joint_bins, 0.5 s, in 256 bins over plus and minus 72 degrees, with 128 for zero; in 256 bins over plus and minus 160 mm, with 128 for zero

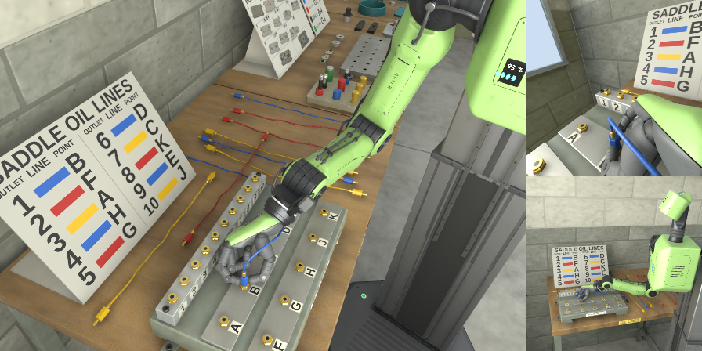R joints -6 14 111 -53 73, 518 -228 67, 51 42 -76, 64 -77 0, 4, tips 20 33 106, 18 60 109, 6 45 63, -10 43 56. Torso joints 812. Base. Camera 829 69 706, -58 -49 -65, -66 75 3

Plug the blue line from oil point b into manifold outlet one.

128 128 128 128 128 39 127 123 128 127 134 127 128 128 134 128 125 134 128 128 128 128
